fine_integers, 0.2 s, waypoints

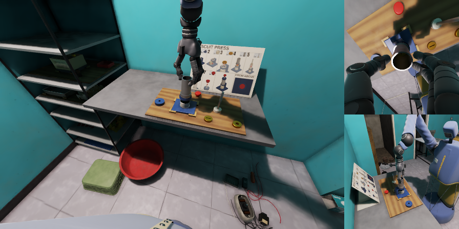R 684 172 191, -1 -2 -100, -42 -91 2, 55, tips 0 -40 177, 15 38 178, -15 38 178. Base. Camera 133 30 471, 68 27 -68, 37 -93 0
68442,17169,19147,30493,-6745,-32,5494,0,-3954,17659,1517,3802,17789,-1517,3778,17817,0,0,0

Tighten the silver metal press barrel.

68412,17145,19148,31291,-1077,-70,4513,0,-3454,17659,1517,3301,17790,-1517,3278,17817,-2,3,3
